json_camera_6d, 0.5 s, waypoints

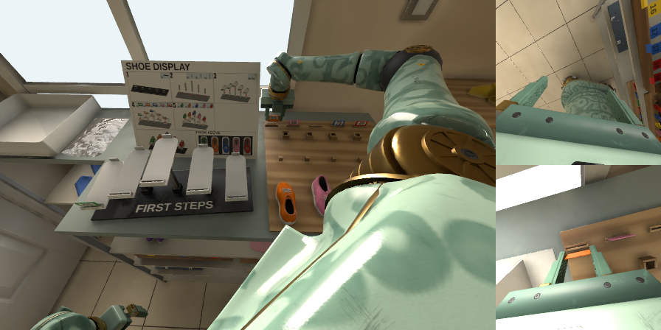R 101 -186 717, 1 42 91, 100 3 -3, 43. L -322 435 468, 0 65 76, 65 -58 50, 110. Base. Head -50 49. Camera 1299, 0 -65 -76
{"right": {"position": [0.101, -0.186, 0.717], "rotation": [0.040, -0.906, 0.422, 0.999, 0.031, -0.027], "gripper": 0.043}, "left": {"position": [-0.322, 0.435, 0.468], "rotation": [-0.762, -0.490, 0.424, 0.648, -0.576, 0.498], "gripper": 0.110}, "base": [0.000, 0.000, 0.000], "head": [-0.866, 0.857]}

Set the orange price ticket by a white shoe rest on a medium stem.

{"right": {"position": [0.108, -0.107, 0.576], "rotation": [0.020, -0.907, 0.421, 1.000, 0.025, 0.008], "gripper": 0.033}, "left": {"position": [-0.322, 0.435, 0.467], "rotation": [-0.762, -0.490, 0.423, 0.648, -0.576, 0.498], "gripper": 0.110}, "base": [0.000, 0.000, 0.001], "head": [-0.866, 0.858]}
